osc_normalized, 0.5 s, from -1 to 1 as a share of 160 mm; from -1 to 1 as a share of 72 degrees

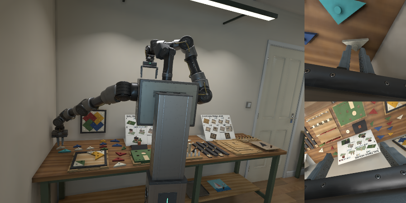R 381 65 1452, 0 0 -100, 0 100 0, 110. L 453 760 840, 13 1 -99, -14 99 -1, 19. Base. Camera -903 260 1434, 97 -18 -14, -17 -98 8

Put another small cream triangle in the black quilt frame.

[0.000, 0.000, 0.000, 0.000, 0.000, 0.000, -1.00, -0.003, -0.005, -0.061, 0.002, -0.001, 0.001, 0.65, 0.000, 0.000, 0.000]
